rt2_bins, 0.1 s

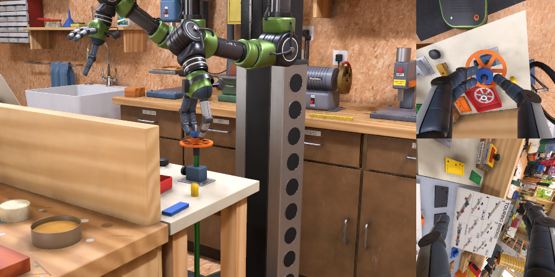R 498 -231 307, 71 34 -61, 44 47 77, 126, tips 0 -75 146, 12 74 147, -12 74 147. L 425 294 134, -1 -8 -100, 9 99 -8, 27, tips 0 23 146, 12 -21 147, -12 -22 146. Base. Camera 1148 1292 380, -59 -78 -21, -80 61 0

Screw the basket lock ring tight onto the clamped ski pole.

0 128 128 128 128 128 128 0 128 128 128 128 128 128 128 128 128 128 128 128 128 128 128 216 128 127 128 128 128 128 128 129 128 128 128 128
